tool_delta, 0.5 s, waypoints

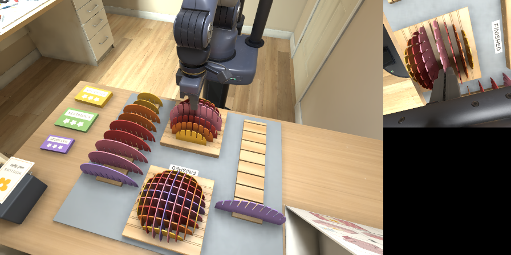R 18 442 419, 5 100 -2, -25 -1 -97, 1. Base. Camera 1441, 2 80 60, 100 -2 0

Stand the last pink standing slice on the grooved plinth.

R500499513500500500499 B500500500
